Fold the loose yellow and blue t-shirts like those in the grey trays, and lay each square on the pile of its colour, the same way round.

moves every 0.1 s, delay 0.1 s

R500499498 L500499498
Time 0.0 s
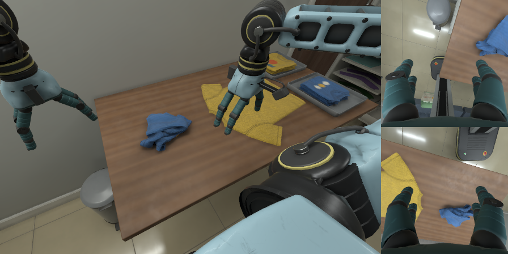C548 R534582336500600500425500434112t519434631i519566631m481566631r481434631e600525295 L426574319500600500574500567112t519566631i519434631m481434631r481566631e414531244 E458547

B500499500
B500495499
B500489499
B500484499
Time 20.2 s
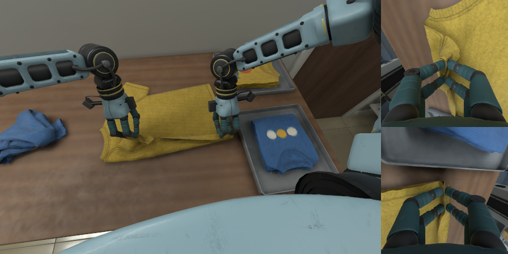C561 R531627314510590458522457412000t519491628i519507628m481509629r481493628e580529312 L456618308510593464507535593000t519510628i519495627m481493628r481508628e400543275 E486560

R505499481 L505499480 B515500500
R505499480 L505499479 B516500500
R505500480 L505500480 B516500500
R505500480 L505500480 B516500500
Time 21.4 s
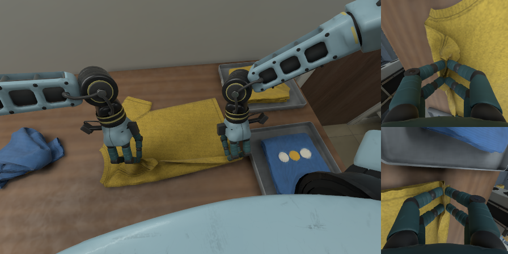C561 R536627295510590458522457412000t519491628i519507628m481509629r481493628e586526309 L460618289510593464507535593000t519510628i519495627m481493628r481508628e395541269 E486560

R503500487e504499498 L503499488 B510500500
R503500489e502499499 L502499489e501497499 B508500500
R502499491e501499499 L502500491 B506500500
R502499493e502499499 L502500492 B504500500
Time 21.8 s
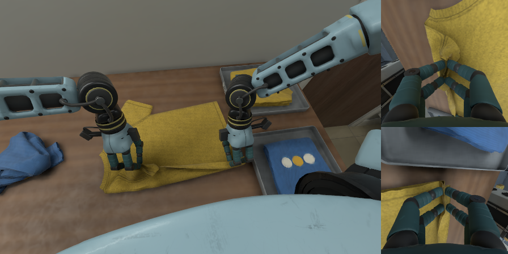C561 R537627291510590458522457412000t519491628i519507628m481509629r481493628e587525308 L461618285510593464507535593000t519510628i519495627m481493628r481508628e394540268 E486560

R501499494e501500500 B503500500
hold
R500500498
hold
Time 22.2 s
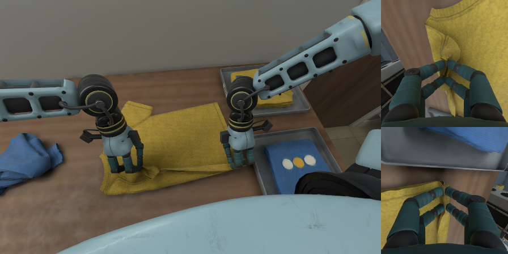C561 R537627290510590458522457413000t519491628i519507628m481509629r481493628e587525308 L462618284510593464507535593000t519510628i519495627m481493628r481508628e394540269 E486560

hold
R499500502498500499500 L499503503499502499500
R498501505495500499500 L498507508498504498500
R498501508493500498500 L497512513497506496500
R498502509491500497500 L496514516496508495500
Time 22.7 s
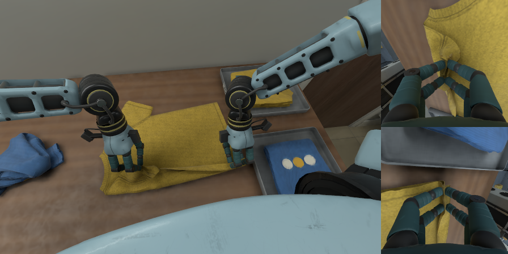C561 R537627292511589455522454414000t519491628i519507628m481509629r481493628e586527309 L461619286510592462510537592000t519510628i519495627m481493628r481508628e395542270 E486560

R497502510490500497500 L496516517496509495500
R497502510490500497500 L495515516496509495500
R497502509491500498500 L496514515497507496500
R497501507493500498500i500469478 L497511512497506496500
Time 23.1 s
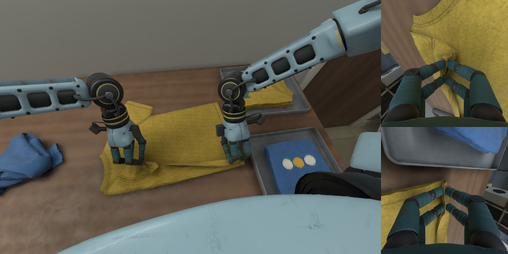C561 R536628295514582445520443420000t519491628i519507628m481509629r481493628e582531312 L460625292512589456522541589000t519510628i519495627m481493628r481508628e398547273 E486560

R498501504495500499500m500467477 L498507507
L499503503
hold
hold
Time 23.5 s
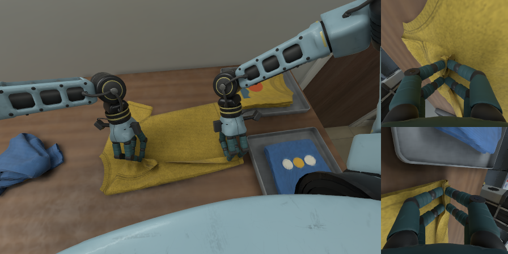C561 R535628297515579440519439424000t519491628i519507628m481509629r481493628e581533313 L459627295512588454527542587000t519510628i519495627m481493628r481508628e399549274 E486560

hold
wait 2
L500500499
R499499499i500470479m500468478r500529480 L501502499500501500500i500527481m500529479r500470479
Rt500518490i500471480m500469479r500529481 L502504499t499480489i500527482m500529480r500471480
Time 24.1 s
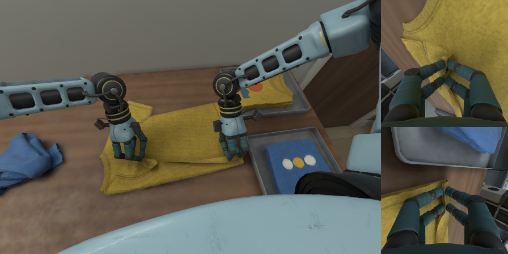C561 R535628297515579441519439423000t519491628i519507628m481509629r481493628e581533313 L459627295512588454527542587000t519510628i519495627m481493628r481508628e399549274 E486560

Rt500513494i500478487m500476486r500521487 L502505500t499485493i500519489m500521487r500478487
R499500500501500500500t500500501i500496498m500495497r500503498 L501504501t499499499i500501499m500503498r500496498
R499499502504500501500t500491503i500510503m500508502r500490503 L500502502t500508503i500488504m500490503r500510503
R499499503507500502500t500488503i500514503m500512502r500486503 L500501504t500511502i500483504m500485503r500514503
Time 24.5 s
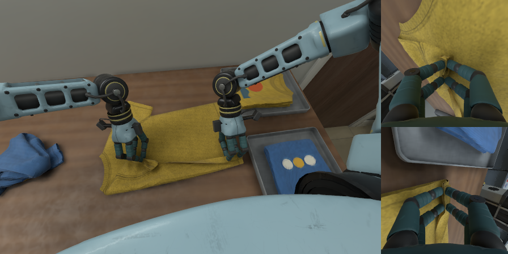C561 R535628297515580442520440423003t519489629i519508628m481510629r481491628e581532313 L460629295512588453528542586002t519512629i519493627m481492628r481509628e400550275 E486560

R499500505511500503500t500486502i500518503m500516502r500483503 L500500506t500513502i500481504m500483503r500517503
R498501507514500503500t500493501i500510501m500509501r500491501 L500499509501500501500t500507501i500489502m500490502r500510502
R497501510516500504500t500496500i500506500m500506500r500494500 L500498512505500502500t500505501i500493501m500493501r500507501
R496501513518500504500i500502500m500502500r500498500e507487493 L499498514509500502500t500503500i500496500m500496500r500504500
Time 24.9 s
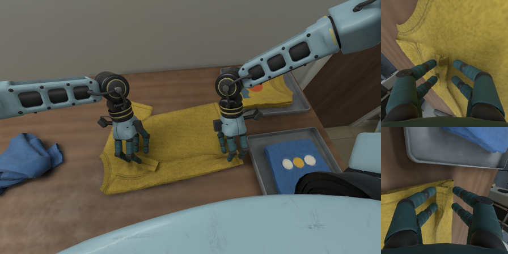C561 R534629300512588454522453414030t519477631i519523631m481523631r481477631e582528311 L460629299511589455527541587031t519523631i519476631m481477631r481523631e401550276 E486560

R496500516520500505500e506490493 L498495517513500503500
R495496518521500505500e512491491 L496492520515500504500
R495487520521500505500e515491489 L495484523517500504500
R494477521521500505500e517486485 L494477525518500504500
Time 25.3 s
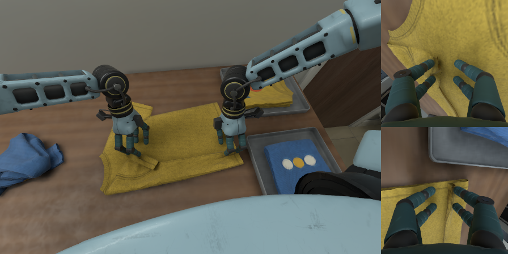C561 R532628307506597477524476406032t519476631i519524631m481524631r481476631e586524308 L459626306507595470526527593036t519526631i519474631m481474631r481526631e401546275 E486560

R495465519520500505500 L491468527518500505500
R495457514519500505500 L487462528517500505500
R497452510513500504500 L485460529517500504500
R498452507 L485463529515500504500
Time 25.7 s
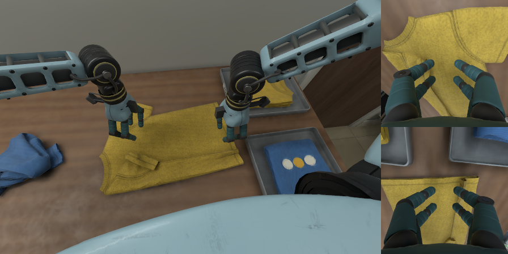C561 R531614313500600499524499403032t519476631i519524631m481524631r481476631e593517300 L454615317502600491525509596036t519526631i519474631m481474631r481526631e399538273 E486560

R499459504 L488473525511500503500
R499470501 L493483518
R500482500 L496492510
R500492499
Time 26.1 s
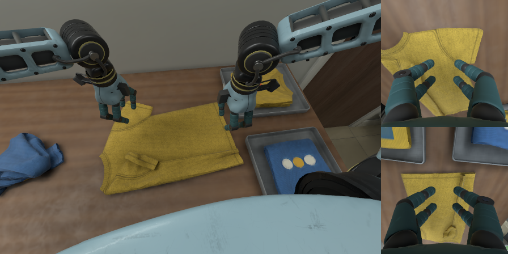C561 R530603315499600501524501403032t519476631i519524631m481524631r481476631e597514295 L451607324500600500525500597036t519526631i519474631m481474631r481526631e398535272 E486560

hold
hold
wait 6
R503499501501501499500
R508498504501503499500
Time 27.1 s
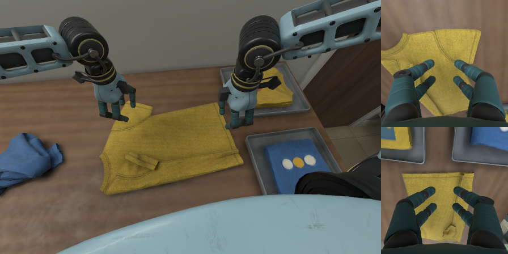C561 R531602315500600500524500403032t519476631i519524631m481524631r481476631e597514295 L451607324499600500525500597036t519526631i519474631m481474631r481526631e399535272 E486560

R515496507502506499500
R521494509503508499500e514499486
R527493511504511499500e517498481
R532493512504513500500e519499477
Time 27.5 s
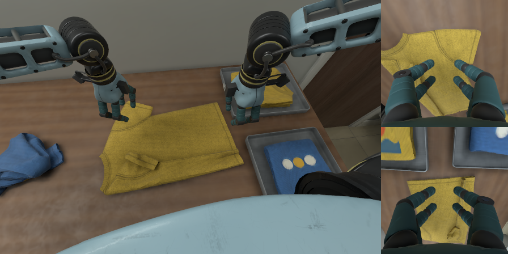C561 R537600318501600503515503401032t519476631i519524631m481524631r481476631e601514290 L451607324499600500525500597036t519526631i519474631m481474631r481526631e398535272 E486560

R536493511504515501500e523503473
R537494508503517502500e525507471
R536496505502517503500e526512469
R533499502501517505500e526518470 Le502497500
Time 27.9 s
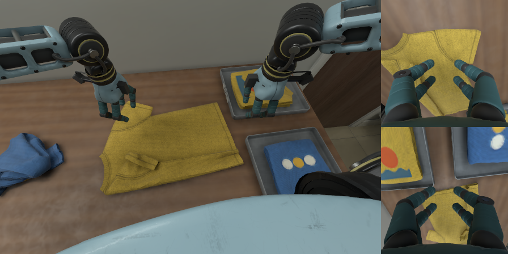C561 R549599322499600507496507400032t519476631i519524631m481524631r481476631e611517280 L451607324500600500525500597036t519526631i519474631m481474631r481526631e398535272 E486560

R527502498500516507500e526525471
R519505494499515508500e524531475
R509509491498512510500e522537479
R497512489497509511500e518542487
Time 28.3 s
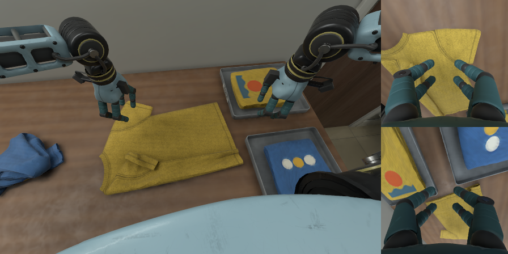C561 R557600321490599507477504403032t519476631i519524631m481524631r481476631e619527270 L451607325499600500525500597036t519526631i519474631m481474631r481526631e399534272 E486560

R485514487496504512500e514546495
R475514486495500512500e509548504
R467512485495496511500e505548513
R461510484496492509500e498543522
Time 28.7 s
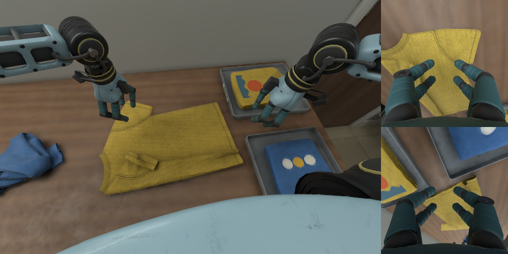C561 R550605317475597502475495403032t519476631i519524631m481524631r481476631e623542269 L451607325499600500525500597036t519526631i519474631m481474631r481526631e399534272 E486560

R457508482497488506500e493537528
R458507481498486504500e488531533
R461505481499484501500e485522535
R467505481501484498500e482508536
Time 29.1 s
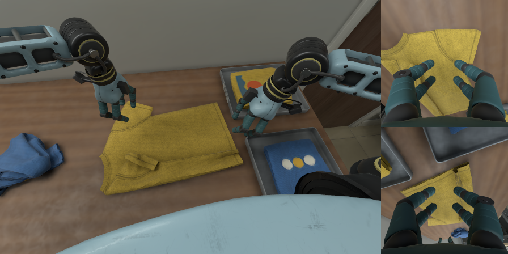C561 R535608311470595494491491401032t519476631i519524631m481524631r481476631e620554280 L451607324499600500525500597036t519526631i519474631m481474631r481526631e399534272 E486560

R474504483502483495500e480498536
R481505484503484492500e481490534
R489505488504485490500e480487531
R495505491505487489500e482484527
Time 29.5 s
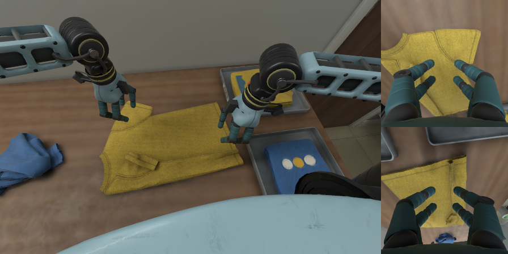C561 R528610306479597492510494401032t519476631i519524631m481524631r481476631e613552291 L451607324499600500525500597036t519526631i519474631m481474631r481526631e399534272 E486560

R500504494505489489500e483482521 Le500499500
R504504496505491489500e486479517
R506503498505493490500e488481513
R507502500504495491500e490483510
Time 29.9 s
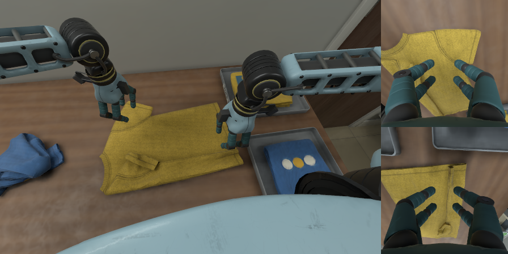C561 R529612304492600497521498402032t519476631i519524631m481524631r481476631e608546298 L451607324499600500525500597036t519526631i519474631m481474631r481526631e399533272 E486560

R507501500504496493500e490487507
R505500500503497495500e493490505
R503500500
R501500499500499498500
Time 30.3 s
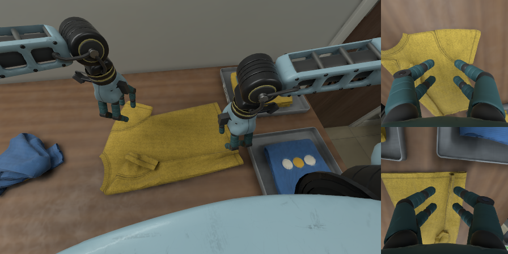C561 R531612305499600500525500403032t519476631i519524631m481524631r481476631e606542299 L451607324499600500525500597036t519526631i519474631m481474631r481526631e399533272 E486560

R501500499500500499500
hold
R500499499
hold
Rt500499500m500501500r500499500 L500499497t500501500m500499500
L503500490
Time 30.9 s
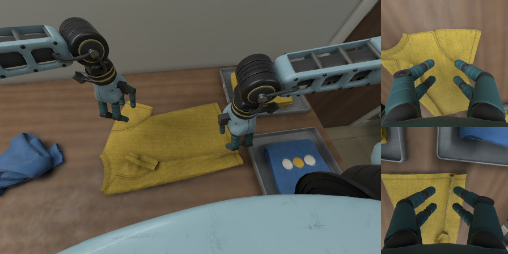C561 R531612305500600500525500403032t519476631i519524631m481524631r481476631e606542300 L451607324499600500525500597036t519526631i519474631m481474631r481526631e399533272 E486560

R500500499t500498500i500502500m500502500r500498500 L507500480500501500500t500502500i500498500m500498500r500502500
R500502499 L512503465t500502500
R500505498t500497500i500503500m500503500r500497500 L515506454500502500500t500503500i500497500m500497500r500503500
R500508497t500498500 L517511449
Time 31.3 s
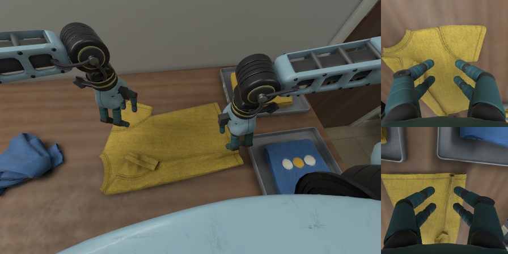C561 R531613305500600500525500403035t519474631i519526631m481526631r481474631e606542300 L454608317499600500526500597039t519528631i519472631m481473631r481528631e397533269 E486560

R500510497t500497500i500503500m500503500r500497500 L516514451t500503500i500497500m500497500r500503500
R500513496 L514518457499501499500
R500515496t500497500i500503500m500503500r500497500 L512521463499502499500t500503500i500497500m500497500r500504500
R500517496 L510523472r500503500
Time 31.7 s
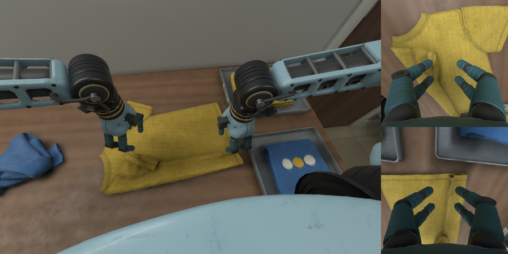C561 R531617304500600500525500403041t519471631i519528631m481528631r481472631e605544301 L459613301499600501527500596045t519531631i519470631m481470631r481530631e395534268 E486560

R501519496t500498500i500502500m500502500r500498500 L507525479500502500500t500502500i500498500m500497500
R501523495i500502500 L504529487i500498500m500498500
R501527494r500499500 L502532493
R501526494 L500531497e505513508
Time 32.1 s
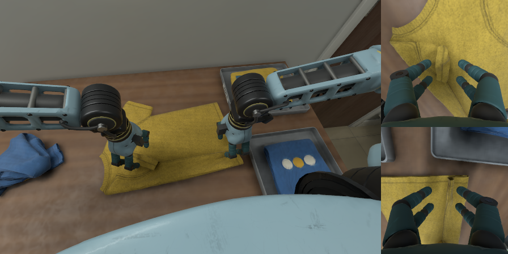C561 R532624303500600500525500403045t519469631i519530631m481530631r481470631e604547302 L462623294499600500529500596049t519533631i519468631m481467631r481532631e396538270 E486560

R501522495 L500526498
R501513496 L500516499500501499500
hold
hold
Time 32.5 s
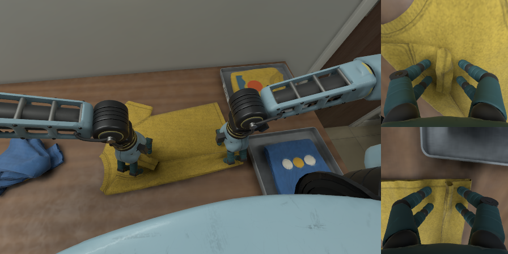C561 R532631301500600500525500403046t519469631i519531631m481530631r481469631e603549302 L462631294500600500530500595049t519533631i519467631m481467631r481532631e397541272 E486560

R500500499 L500500499500500500500
hold
hold
R499499501 L500499501
R499499502 L501498503
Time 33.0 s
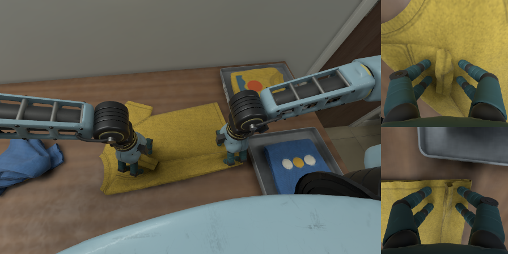C561 R532631301500600500525500403046t519469631i519531631m481530631r481469631e603549302 L462631294500600500530500595049t519533631i519467631m481467631r481532631e397541272 E486560

R499499504501500500500 L502498507
R498499506 L503499510500499500500
R498499508e496495503 L504499513
R498499509 L504499514
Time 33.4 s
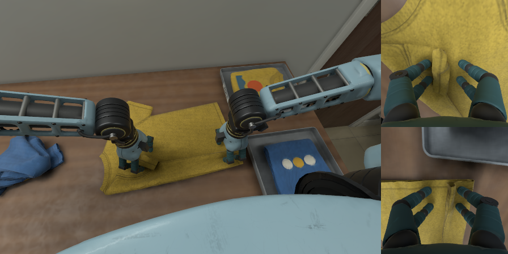C561 R532631303500600500525500403046t519469631i519531631m481530631r481469631e603549303 L463631297500600500530500596049t519533631i519467631m481467631r481532631e399542274 E486560

R498500510 L504499515
R497500510 L504500515
R497500510 L505500515
R497499510 L505500515
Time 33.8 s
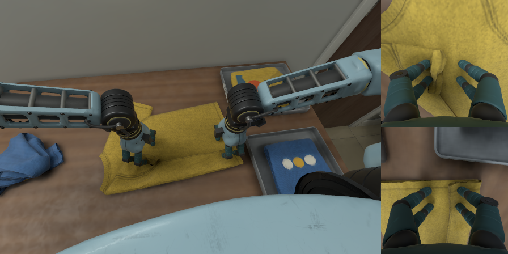C561 R531631307500600500525500403046t519469631i519531631m481530631r481469631e601548304 L464630302500600500529500596050t519533631i519467631m481467631r481532631e401542276 E486560

R497499511 L505499516
R497499511 L504499516
R496499511 L505499515
R496500511 L505500515
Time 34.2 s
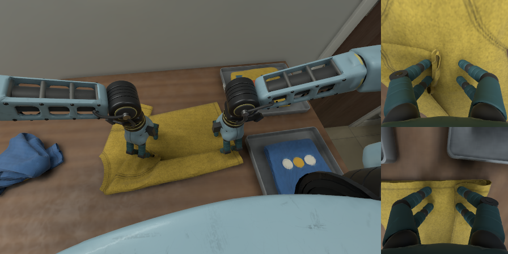C561 R530631311500600500525500403046t519469631i519531631m481530631r481469631e600547305 L466630308500600499529501596050t519533631i519467631m481467631r481532631e404543278 E486560

R496500510 L505500514
R497500510 L504500513
R498499507 L503499510
R498499505 L503499507
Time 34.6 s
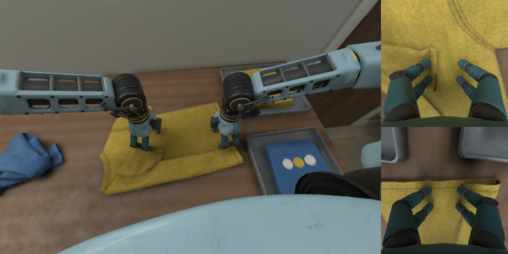C561 R529631315500600500525500403046t519469631i519531631m481530631r481469631e599547306 L468630313500600499529501596050t519533631i519467631m481467631r481532631e407544280 E486560

hold
hold
hold
hold
R498488504t500503500i500496500m500496500r500504500 L498489505t500498500i500504500m500504500r500496500
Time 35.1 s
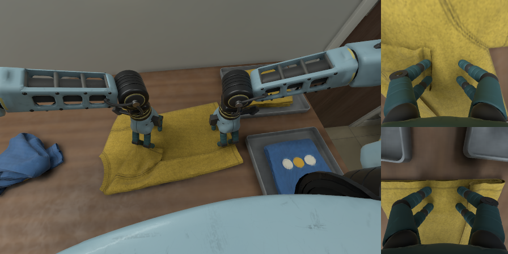C561 R528631316500600501525501403046t519469631i519531631m481530631r481469631e598547306 L468630315500600500529500596050t519533631i519467631m481467631r481532631e407544280 E486560

R497478510t500508499i500487498m500488498r500512498 L496479512t500492499i500512498m500512498r500488498
R495476519499500500500t500504499i500493499m500494499r500506499 L491478522501501500500t500496499i500506499m500506499r500494499e502489500
R493483526t500513497i500481495m500482495r500519495 L486484529t500487497i500519495m500519495r500481495e504494502
R492491532t500503500i500496500m500497500r500503500 L480492535t500498500i500503500m500503500r500497500
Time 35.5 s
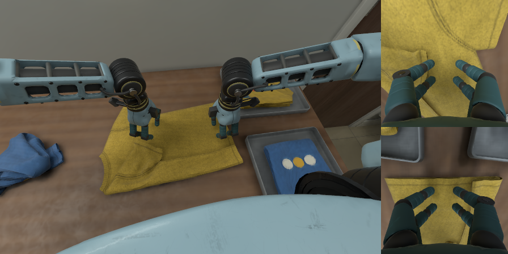C561 R527624322500600500525500403029t519476630i519521630m481521629r481479629e597545307 L466624322500600500530500595033t519526630i519476630m481477629r481523630e408541280 E486560

R491497536t500498501i500502501m500503501r500497501 L474497539t500502501i500498501m500497501r500502501
R491500540t500496502i500508503m500508503r500492503 L466500542t500504502m500492503r500508503
R491501541t500499501i500505502m500505502r500495502 L462501543t500501501m500496502r500505502
R492502537 L462502539i500498501m500499501
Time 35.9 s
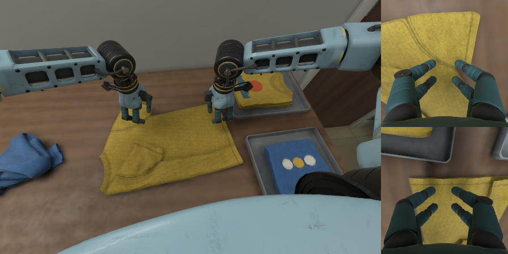C561 R524624336500600499525499403030t519476631i519522631m481523631r481477631e592545310 L455624336500600500530500595035t519526631i519476630m481475631r481524631e408544280 E486560

R494502530i500501500e483500509 L468503532
R496501519 L479502520
hold
hold
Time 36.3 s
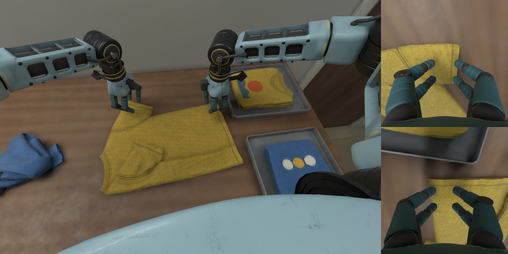C561 R522625344500600499525499403030t519477631i519523631m481523631r481477631e588545312 L447625345500600500530500595035t519526631i519475631m481475631r481525631e410547281 E486560

hold
hold
hold
R500504500 L500503499
R500508500 L500507499
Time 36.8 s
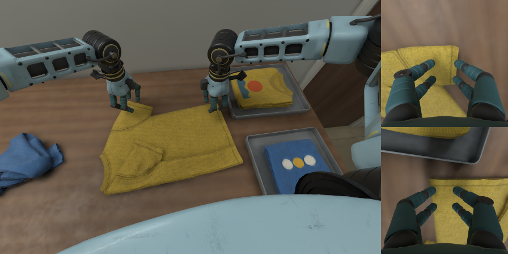C561 R522625344500600500525500403030t519477631i519523631m481523631r481477631e588545313 L447625345500600501530499595035t519526631i519475631m481475631r481525631e409547281 E486560

R500512501 L500511499
R499514501 L500513499
R499514501 L500514498
R499512501501500500500 L500512498499499500500
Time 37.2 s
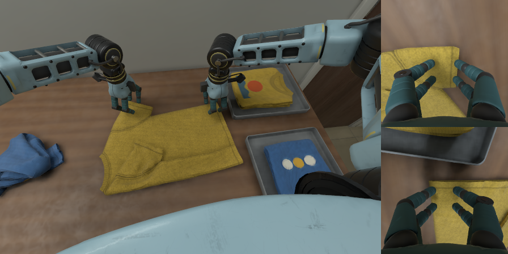C561 R522629345500600500525500403030t519477631i519523631m481523631r481477631e586547313 L447629345500600500530500595035t519526631i519475631m481475631r481525631e410549282 E486560

R500508500 L500508498
hold
hold
hold
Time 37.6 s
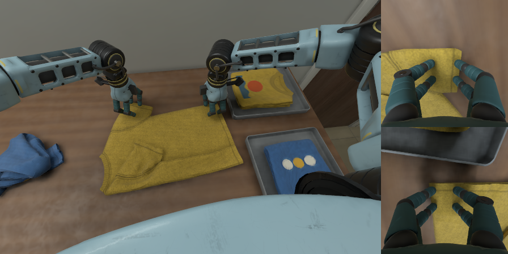C561 R522632345500600500525500403030t519477631i519523631m481523631r481477631e586548313 L447632345500600500529500596035t519526631i519475631m481475631r481525631e411550282 E486560

hold
R500500499 L500500499
R500501499 L500501499
R500503499 L500503499
R500503499 L500503499
R500503499 L499503499
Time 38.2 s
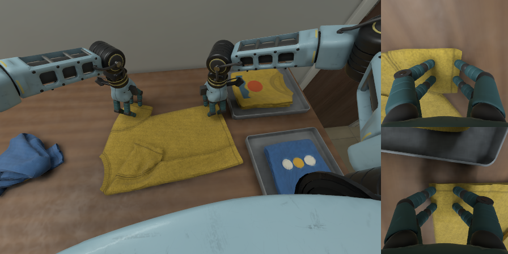C561 R522633345500600500525500403030t519477631i519523631m481523631r481477631e586549314 L447632345500600500529500596035t519526631i519475631m481475631r481525631e411551282 E486560

R500503499 L499503499
hold
hold
Lt500499501
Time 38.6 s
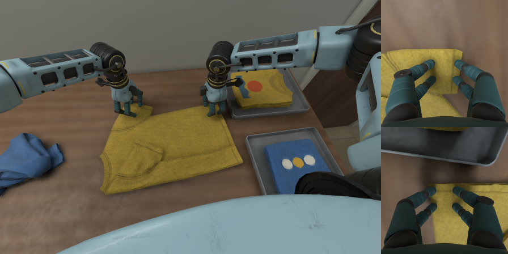C561 R522633346500600500525500403030t519477631i519523631m481523631r481477631e586549314 L447633345500600500529500596034t519525631i519475631m481475631r481525631e411551283 E486560

L500502499
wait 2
R500502499r500501500 Lt500498500i500501500m500501500r500499500
R500502498t500507498i500489497m500489497r500511497 L499502497t500493498i500510498m500509498r500490498
R500502497t500515495i500478492m500478492r500523491 L498502496t500486496i500519494m500519494r500480494
R501502496t500523490i500466483m500466483r500534482 L498502495t500478491i500531486m500531486r500468486
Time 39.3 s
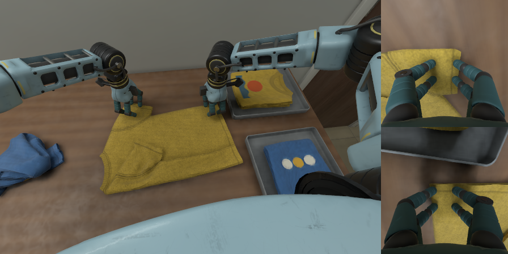C561 R522633345500600500525500403015t519484629i519515629m481515629r481485629e586549314 L447633345500600500529500596020t519519630i519482630m481482630r481517630e411551282 E486560

R501501495t500523489i500467480m500467480r500533480 L498501494t500476488i500535480m500535480r500466479
R501500494t500515493i500479488m500477487r500523487 L498500494t500484493i500522488m500522488r500478488
R501500494t500514494i500480489m500478488r500522488 L498500494t500490497i500514494m500517492r500484492
R501501495t500515494m500477488r500523488 L498501494t500491497i500513495m500516493r500485493
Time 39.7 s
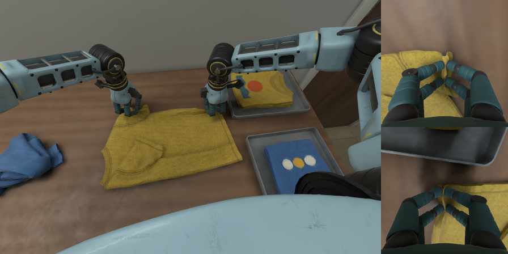C561 R523633343500600500525500403000t519490627i519506626m481508627r481492627e587549313 L446633343500600500529500596000t519509627i519493626m481492627r481508627e409551281 E486560

R501502495t500517492i500476486m500474485r500526485 L498501494t500488495i500517492m500520490r500481490
R501502495t500519490i500474483m500472482r500528482 L498502494t500485493i500521488m500523487r500477487
R501502494t500520489i500473482m500471480r500529480 L498502494t500482491i500524485m500526484r500473484
R501502495i500473481r500530480 L499502494t500480490i500526483m500529481r500471481
